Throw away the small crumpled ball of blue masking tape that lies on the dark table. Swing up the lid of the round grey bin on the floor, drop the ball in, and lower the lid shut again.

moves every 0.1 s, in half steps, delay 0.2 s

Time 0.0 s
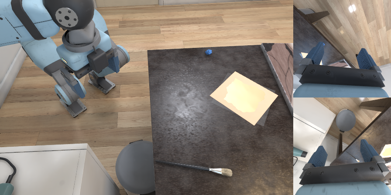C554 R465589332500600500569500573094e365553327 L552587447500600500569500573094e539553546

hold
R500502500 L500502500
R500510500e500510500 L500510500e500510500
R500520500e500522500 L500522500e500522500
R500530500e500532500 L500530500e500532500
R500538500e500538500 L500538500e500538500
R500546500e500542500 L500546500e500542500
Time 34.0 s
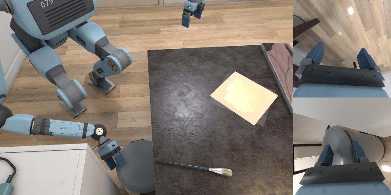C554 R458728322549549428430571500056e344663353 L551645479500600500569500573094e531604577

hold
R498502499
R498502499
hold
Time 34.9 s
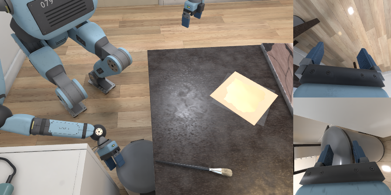C554 R457729322549549428430571500056e344664353 L551645479500600500569500573094e531604577

R473440552500500500511
R475434559
R477432560500500500509
R478434556e476486488
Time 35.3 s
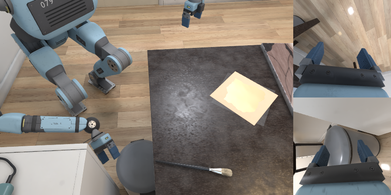C554 R450722328549549428430571500079e334662351 L551645479500600500569500573094e531604577

R479440552500500500504
R485454541
R489468528
R495484515
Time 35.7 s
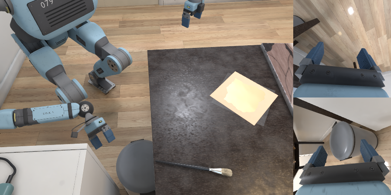C554 R444706342549549428430571500094e328659349 L551645479500600500569500573094e531604577

hold
hold
hold
hold
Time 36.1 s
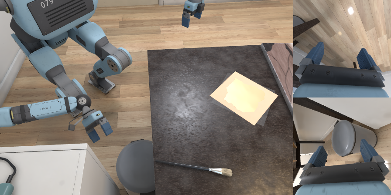C554 R443701346549549428430571500094e327659349 L551645479500600500569500573094e531604577

hold
hold
hold
hold
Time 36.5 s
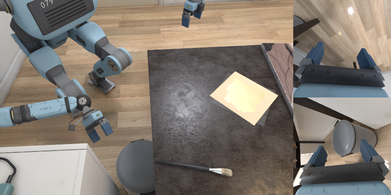C554 R443701346549549428430571500094e327659349 L551645479500600500569500573094e531604577

hold
hold
hold
hold
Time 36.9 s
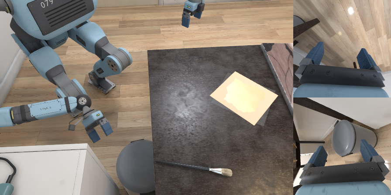C554 R443701346549549428430571500094e327659349 L551645479500600500569500573094e531604577

done
